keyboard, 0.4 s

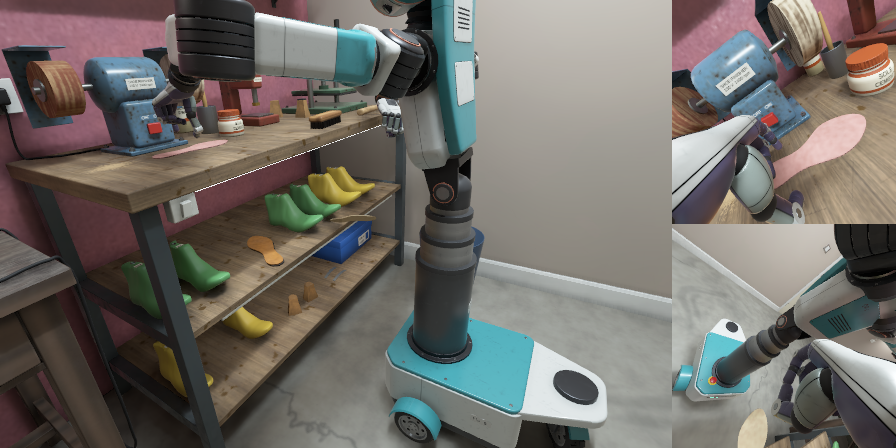R 175 232 1176, -13 98 -18, 35 -12 -93, 0, tips 17 42 98, 21 53 96, 7 33 70, -8 29 64, -17 31 57. L -383 128 900, -5 99 15, 84 12 -53, 38, tips 15 -9 115, 15 -86 116, 7 -37 86, -8 -31 78, -18 -32 70. Camera 1021, -2 41 91, 100 6 0

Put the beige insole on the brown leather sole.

R> d12 f36 s2 i1 e1 thumb -2 -11 8 index -2 5 7 middle 0 4 17 ring -1 2 15 little -2 2 13 L> x1
